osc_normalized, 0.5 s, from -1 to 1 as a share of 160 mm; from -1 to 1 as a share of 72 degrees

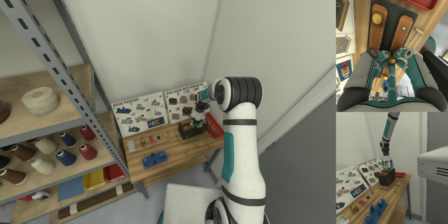R 631 60 168, 0 0 -100, -99 14 0, 24, tips 0 -20 147, 19 -6 146, 12 16 146, -12 16 146, -19 -6 147. Base. Camera 22 197 953, 66 8 -75, 12 -99 0

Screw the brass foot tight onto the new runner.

[-0.003, -0.001, -0.001, -0.001, 0.001, -0.011, 0.81, 0.000, 0.033, -0.001, -0.034, 0.014, 0.000, -0.018, -0.023, 0.004, 0.011, -0.017, 0.000, 0.031, 0.005, 0.005, 0.000, 0.000, 0.000]
